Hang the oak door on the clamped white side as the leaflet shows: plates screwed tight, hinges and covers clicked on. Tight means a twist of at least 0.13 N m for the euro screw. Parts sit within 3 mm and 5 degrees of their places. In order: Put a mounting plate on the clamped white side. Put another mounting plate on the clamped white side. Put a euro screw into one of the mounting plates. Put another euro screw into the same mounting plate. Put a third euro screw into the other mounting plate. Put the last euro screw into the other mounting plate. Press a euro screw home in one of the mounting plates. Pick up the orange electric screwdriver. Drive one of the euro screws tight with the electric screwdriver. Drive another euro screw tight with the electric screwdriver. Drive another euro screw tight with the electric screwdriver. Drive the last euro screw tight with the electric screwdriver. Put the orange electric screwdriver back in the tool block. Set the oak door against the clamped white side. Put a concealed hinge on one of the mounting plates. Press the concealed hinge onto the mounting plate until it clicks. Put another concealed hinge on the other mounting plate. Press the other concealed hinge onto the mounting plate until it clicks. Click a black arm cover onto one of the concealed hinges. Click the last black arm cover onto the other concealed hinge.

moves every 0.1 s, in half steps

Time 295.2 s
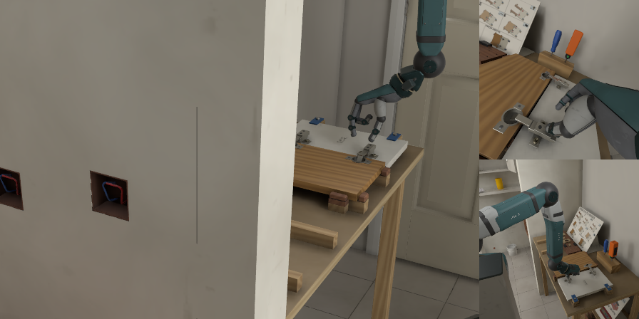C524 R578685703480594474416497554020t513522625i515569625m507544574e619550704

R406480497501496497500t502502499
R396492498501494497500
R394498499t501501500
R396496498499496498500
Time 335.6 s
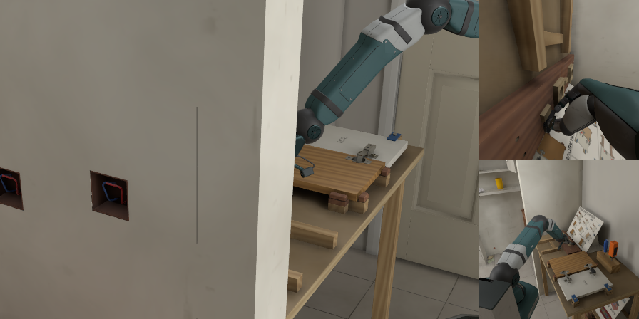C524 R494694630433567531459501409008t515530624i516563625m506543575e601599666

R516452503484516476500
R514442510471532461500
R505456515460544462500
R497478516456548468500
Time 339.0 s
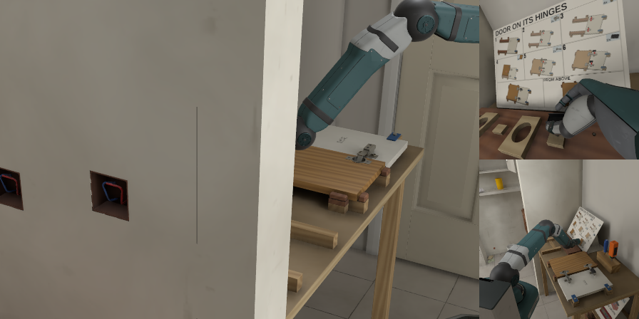C524 R488696634457559431415501553017t515524624i515569625m506543575e597606674

R500508500
R500504500500500500500
hold
hold
Rt499498500
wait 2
R500502500t499504500i500495500
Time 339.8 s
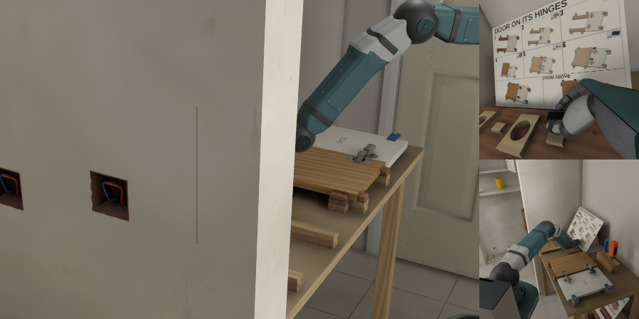C524 R488697634458559431415501553015t516526624i515569625m506543575e597607674

hold
R502502499t499504500i500495500
Rt499504500i500494500
R501500502t500504500i500496500
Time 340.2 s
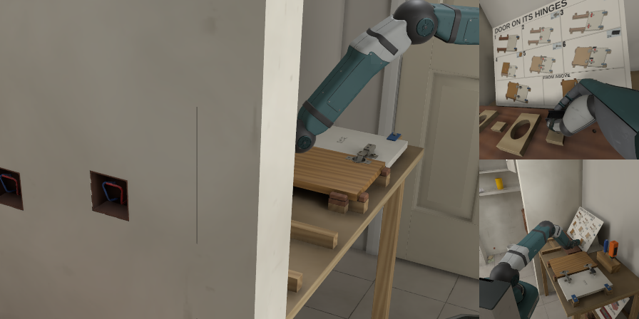C524 R489697634458559431415501553009t515529624i515564626m506543574e597607674

Rt500502499i500496498m500500499
Rt501508498i501491497m500500497
R500500500t501510497i502490497
R500496500t501506499i501495499m500500497
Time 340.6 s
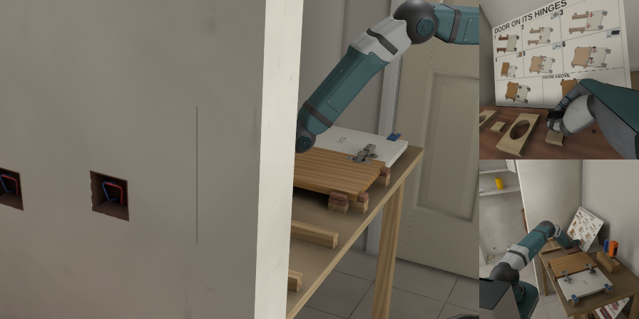C524 R489697634458559431415501553008t515529624i515562625m506543572e597607674

R500492500m500500497
Rt500506498m500500497
Rm500500497
hold
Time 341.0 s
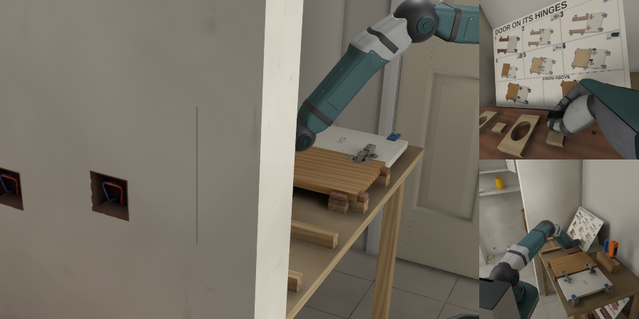C524 R489696635458559431415501553008t515530624i516563625m506544569e597606674

Rm500500497
R500498500
R500494500499500498500
R500488500m500501498
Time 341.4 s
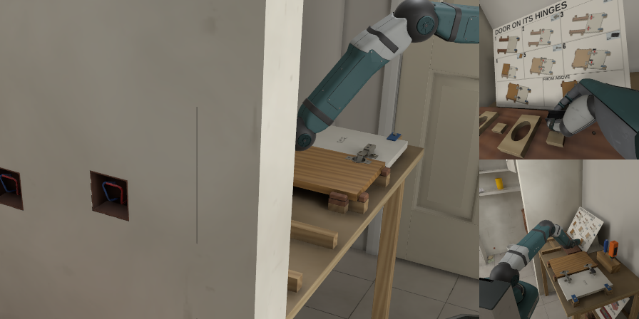C524 R488696634458559431415502553008t515530624i516563625m506544566e597606674

R500482500
R503474501502500499500
R509446503510494499500
R516420505521488500500
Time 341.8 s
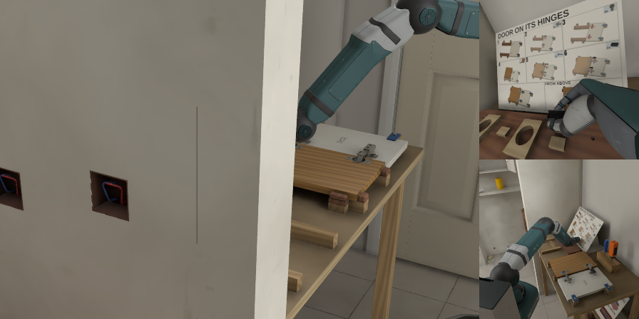C524 R489689635459561432415501552009t515530624i516563625m506545565e599599674

R532430508537478498500t501506499
R544460513551470496500
R549478514558464496500t501508498i501493498m500500499
R549482514558460496500t501509497i501491497
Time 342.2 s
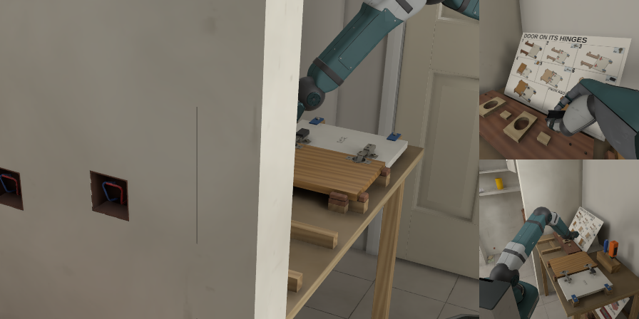C524 R498679639471581449406487532009t516530624i516563625m506545564e604584676

R550484511557458494500t501511497i501490497
R550486511554458493500t501512497i501489497m500500499
R550486511553456493500t501513496i502488496
R550486511551454494500i502487496
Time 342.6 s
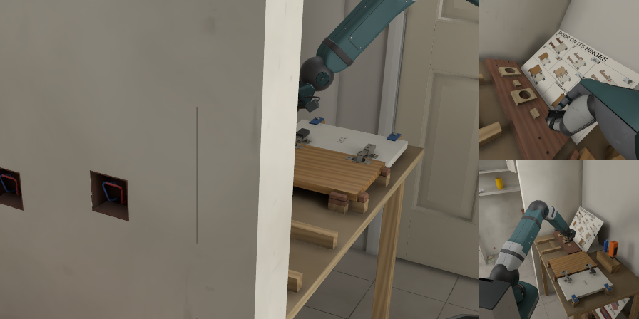C524 R509677643485597479401484496008t516531624i515562625m506545563e610574677

R552486510549452495500t501514496i502486495
R552488512547450495500i502486496
R556490516546450500500
R560492516542448507500
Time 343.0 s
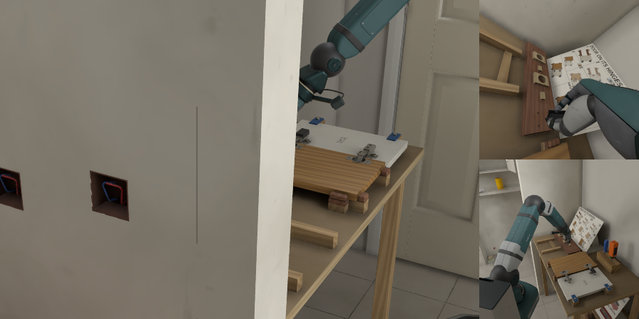C524 R520674647488599509410494457008t516531624i515562625m506545563e615567677

R567498518538450521500
R574504520534454533500t501511497i502488496
R576508521532458540500t501510498i502490497
R576510521531462544500t501511497i502488496
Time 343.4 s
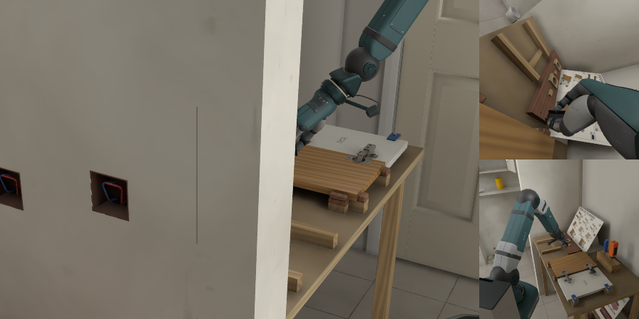C524 R532674651465590525429492430008t516530624i515562625m506545563e623559678

R577512523534464546500t501513496i502487496
R575514524534466548500t501514496
R575516524537470549500
R574518526538474551500
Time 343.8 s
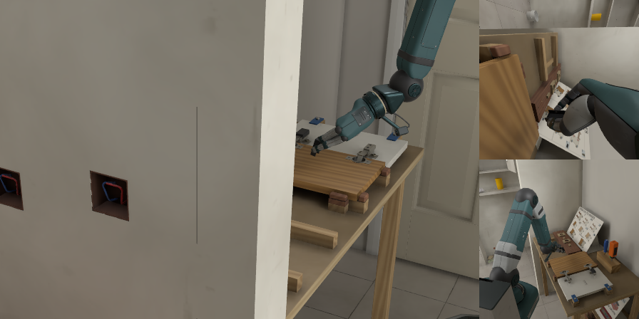C524 R547675657430565530453491412008t516530624i515562625m506545563e624559677

R571530525538478551500
R565542525536482547500
R541548516524490530500
R515544508
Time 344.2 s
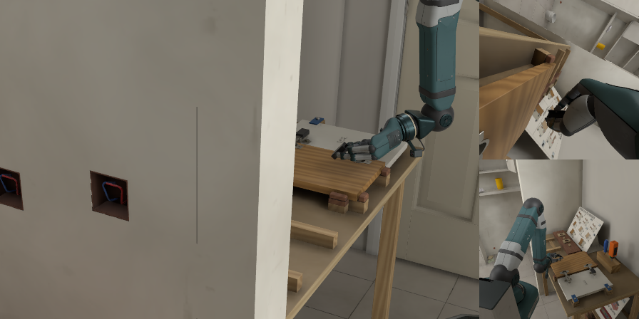C524 R562681662409528530469502405008t516530624i515562625m506545563e612574672

R501534504501500504500t500512497i502489497
R501524502t500507498i501493498
R500514500t500506499i501494499
Ri500494498m500500501
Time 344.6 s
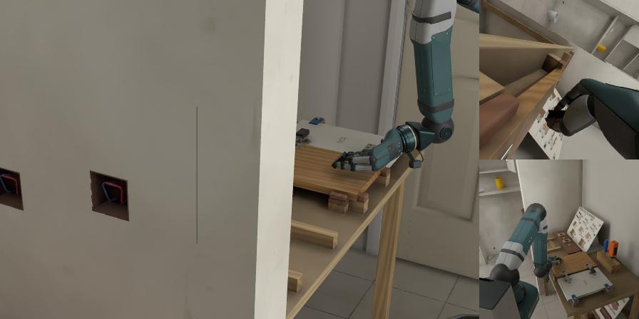C524 R562687662408526530469502405009t516530624i516563626m506545563e608580670

hold
hold
hold
R500508500
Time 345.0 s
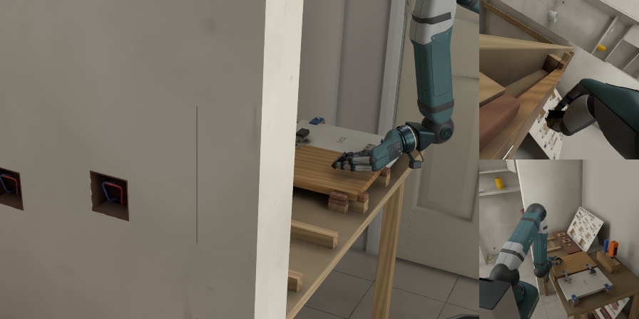C524 R562687662408526530469502405009t516530624i515563625m506545564e608581670

R500516500
R498516501
R500514500
R502510499
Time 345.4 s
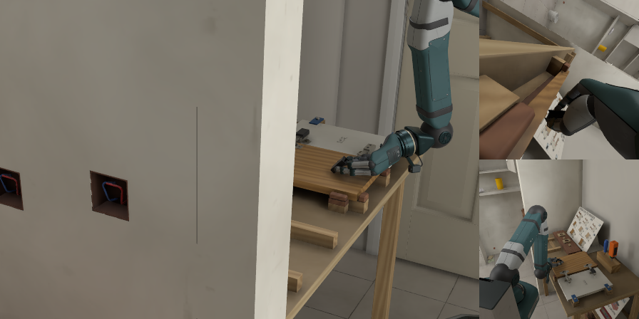C524 R562690662408526530469502405009t516530624i515563625m506545564e606584670

R504508499
R504506499499500498500
R504504499
R504502499499500498500
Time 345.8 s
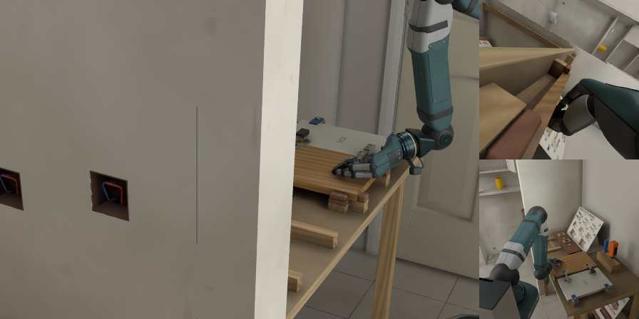C524 R563691662408527530469502405009t515530624i515563625m506545564e606585669

hold
hold
hold
Rt500503499i500497499
Rt500499500i500499500
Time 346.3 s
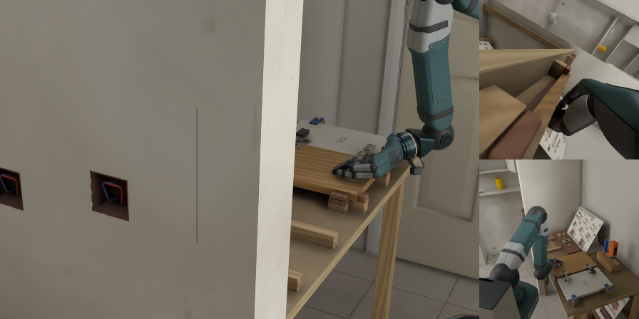C524 R563691662409527530469502405009t515530624i515563625m506545564e606585669

Rt500498500i500502500
Rt500496500i500504500
Rt500492500i500509500m500500502
Rm500498504
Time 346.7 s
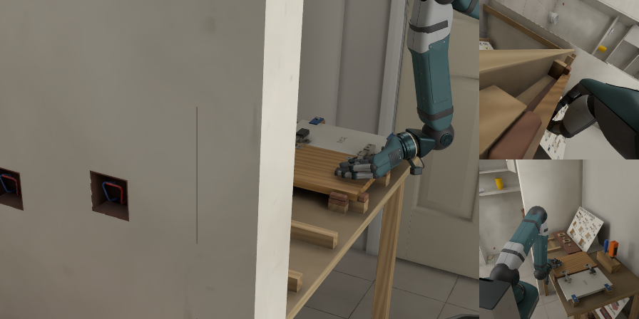C524 R563691662409527530469502405018t515524625i515569625m506544565e606585669

Rt500496500i500505500m500498505
Rm500499507
Rm500501506
hold
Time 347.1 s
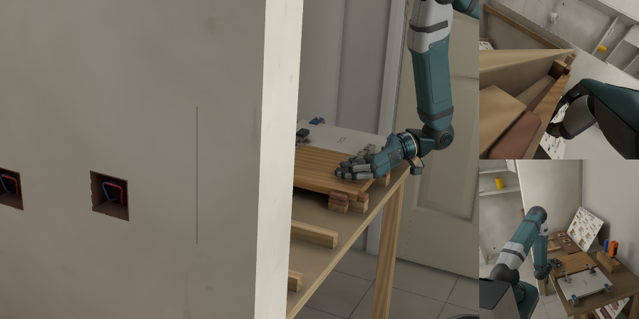C524 R563691662409527530469502405022t515521624i515573625m506543572e606585669

hold
Rm500500501
Rm500500501
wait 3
R500486500
R500470500499500498500
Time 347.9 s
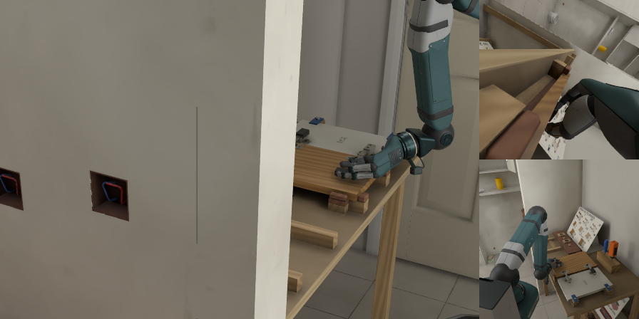C524 R563690662409527530469502405022t515521624i515573625m506544574e606584669

R499444496492502494500
R498428494481506487500
R494444489465510476500
R493476485453516467500
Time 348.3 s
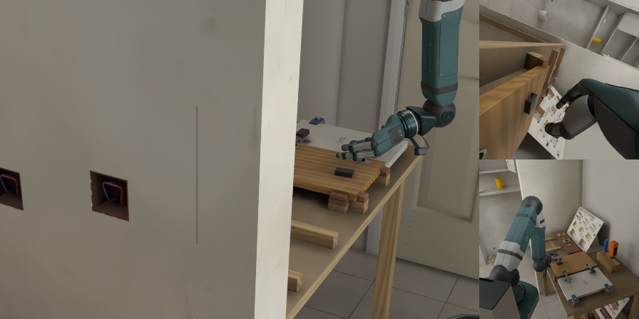C524 R563679660413540529465492407022t515521624i515573625m506544574e616568673

R490494482448520462500
R490496482446524463500
R492496482448526462500
R492496482448528462500
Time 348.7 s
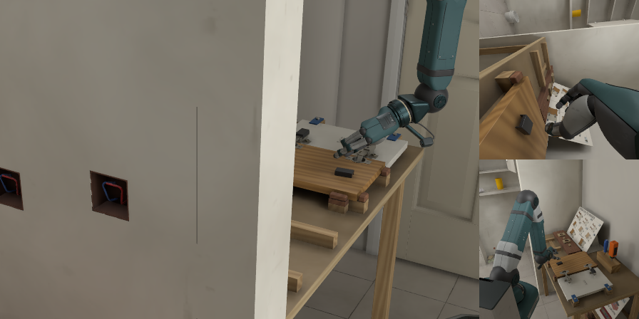C524 R561679656433572520445471422022t515521624i515573625m506544574e623560675

R490498482448530464500
R491502484450532464500
R492516490451534465500
R493532498453536471500
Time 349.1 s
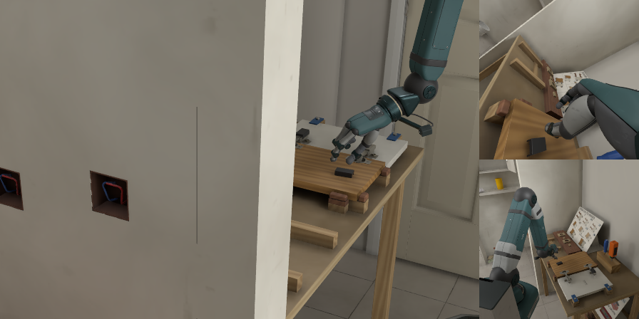C524 R561681653458591502421465450022t515521624i515573625m506544574e625557677

R495536504467528481500
R497530505480516490500
R499522504488510495500
R499516504493506498500
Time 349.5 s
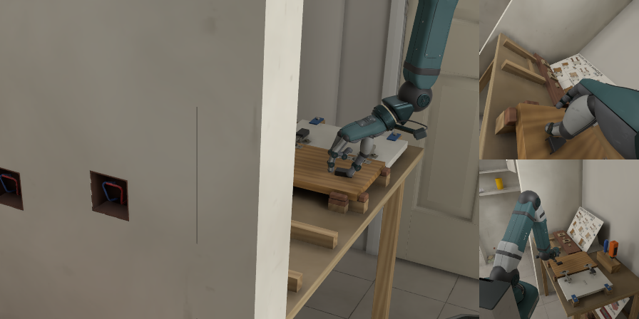C524 R560688653467594490411466469022t515521624i515573625m506544574e620562676

R501508508496504499500
R506502513497504499500
R513500515
R518500517500502500500
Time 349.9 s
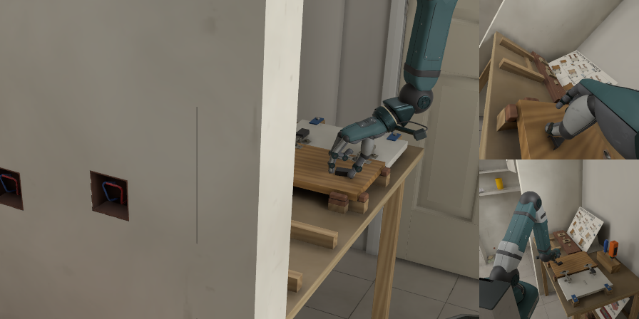C524 R562689655468594489410466472022t515521624i515573625m506544574e619562677

R519500519
R518500522500502500500
R514500523500504500500
R511500526500506500500
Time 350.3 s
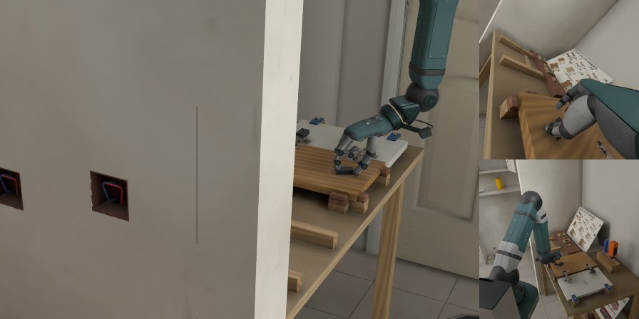C524 R565689659467594490410466474022t515521624i515573625m506544574e619562679

R505500528500506500500
R500500527500506500500
R499500528500506500500
R495500529500506500500
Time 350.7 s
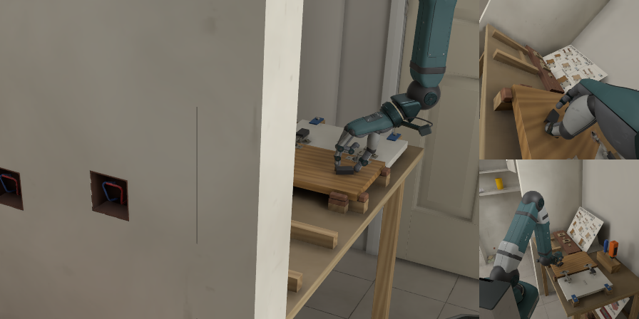C524 R566689664467594492409466478022t515521624i515573625m506544574e619562682

R490500528500506500500
R489500525500506500500
R492500515
R497498505
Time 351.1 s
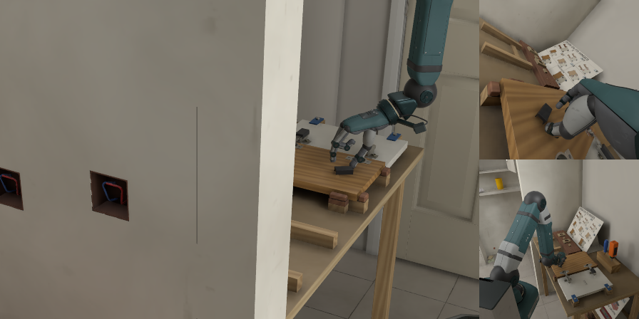C524 R564689670466594493408466482022t515521624i515573625m506544574e618562684

R504492499
R508482499497502499500
R516462512483514493500
R520448523470528487500
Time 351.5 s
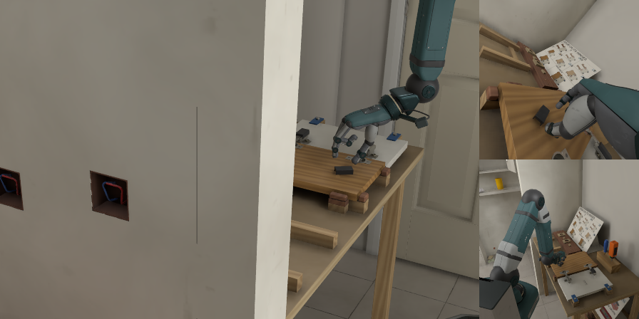C524 R565685670468594490406467488022t515521624i515573625m506544574e623558685

R520460529470534478500
R514482531474532471500
R508494531478530465500
R505496530481530466500
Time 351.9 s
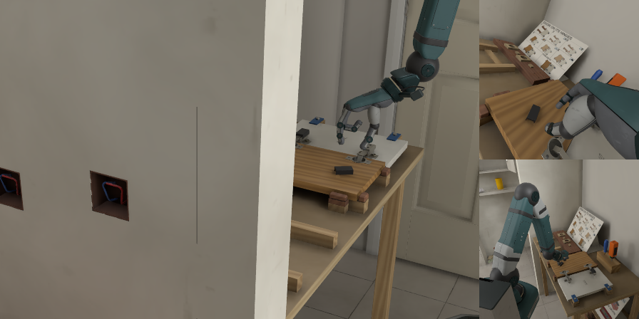C524 R569679676483596477402486516022t515521624i515573625m506544574e633550690

R507496523488522477500
R505498515493512485500
R501498508498506492500
R499500504
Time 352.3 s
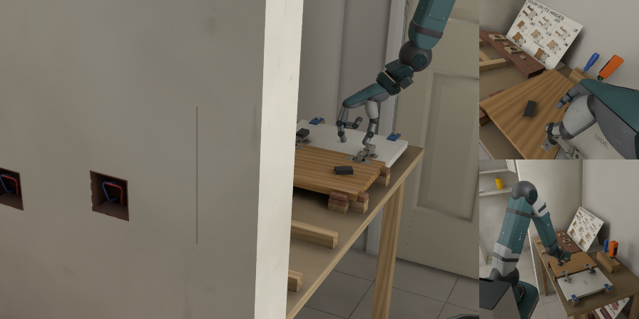C524 R571679679492596472404500527022t515521624i515573625m506544574e636548692

hold
hold
hold
R493502479508484510500
R484502459517468520500
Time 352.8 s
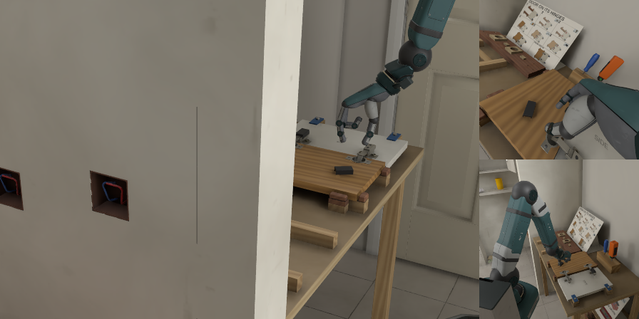C524 R570679677491596474403497524022t515521624i515573625m506544574e635548691

R481504447520462523500
R482504445520464523500
R484504444519466525500
R484506444519466525500
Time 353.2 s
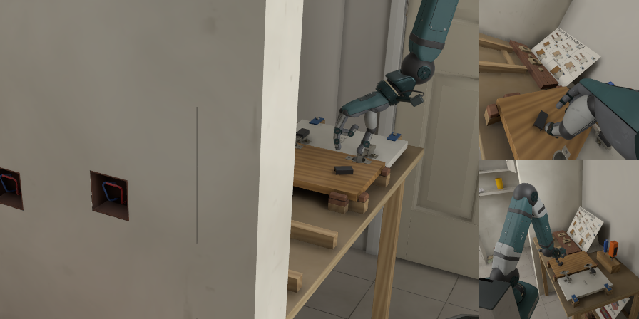C524 R566680667480597484402479495022t515521624i515573625m506544574e630552686

R485520446519468525500
R486534452518472524500
R493536471511484513500
R498530488
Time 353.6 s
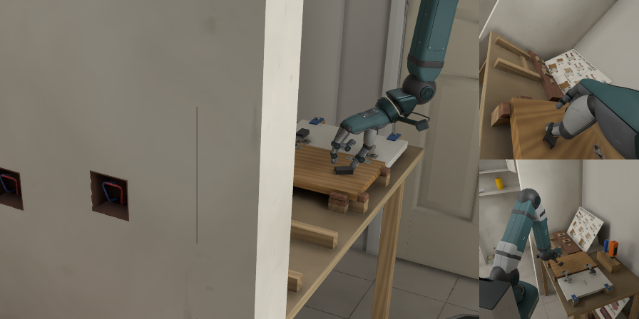C524 R562685658468594491410466474022t515521624i515573625m506544574e622559680

R501522497
R500514500
R499508504
R499502511500502500500
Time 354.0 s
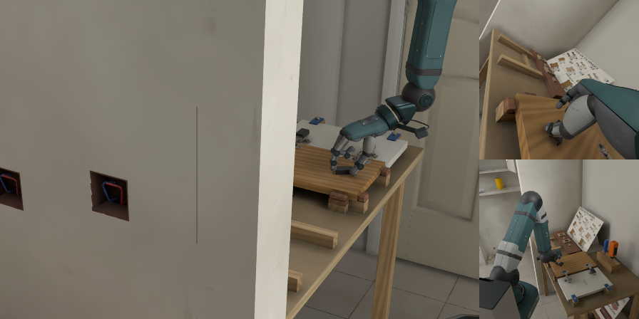C524 R562689658467594491410466474022t515521624i515573625m506544574e619562679

R502500520500504500500
R502500527500506500500
R500500527500506500500
R496500527501506502500
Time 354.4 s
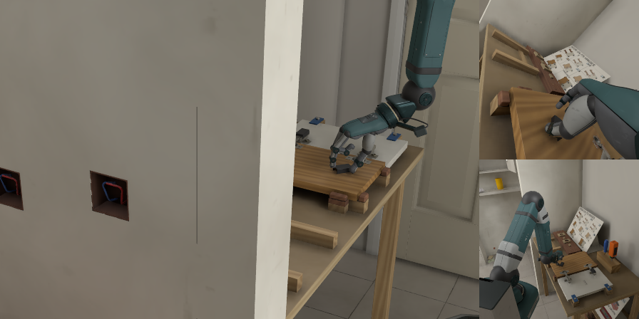C524 R563689663467594492409466477022t515521624i515573625m506544574e619562681

R494500527501506502500
R492500528500508500500
R490500526500508500500
R487500525500506500500
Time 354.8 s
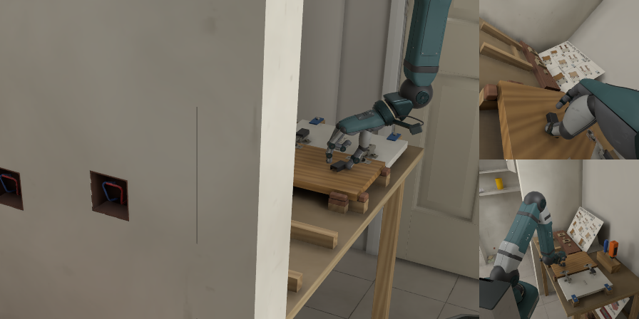C524 R561689668466594493408466481022t515521624i515573625m506544574e618562684

R484500522500506500500
R482500521500506500500
R479500519500506500500
R480500515
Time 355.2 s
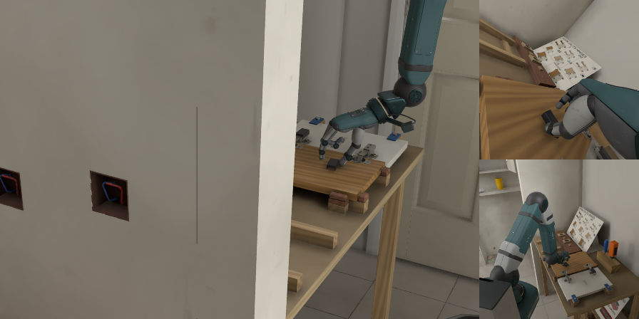C524 R557689673466594494407465486022t515521624i515573625m506544574e617563686

R487500511
R495498504
R504492499
R510482497497500499500
